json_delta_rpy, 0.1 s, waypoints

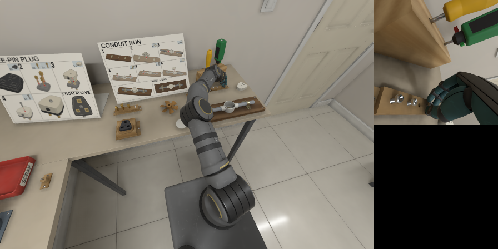R 644 -274 24, -7 -41 -91, 77 -60 21, 4, tips 11 31 105, 20 49 105, 6 48 105. Base. Head -16 53. Camera 11 139 576, 58 -16 -80, -27 -96 0

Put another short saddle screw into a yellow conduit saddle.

{"arm": {"position": {"x": 1.1, "y": 1.0, "z": 0.8}, "grip": 0.04, "thumb": {"thumb_x": 1.2, "thumb_y": 0.0, "thumb_z": 0.0}, "index": {"index_x": -0.2, "index_y": -0.1, "index_z": -0.2}, "middle": {"middle_x": 0.0, "middle_y": 0.1, "middle_z": -0.3}}, "base": {"forward": -0.4, "left": -0.7, "turn_left": 0.0}, "head": {"pan": -0.2, "tilt": -0.1}}
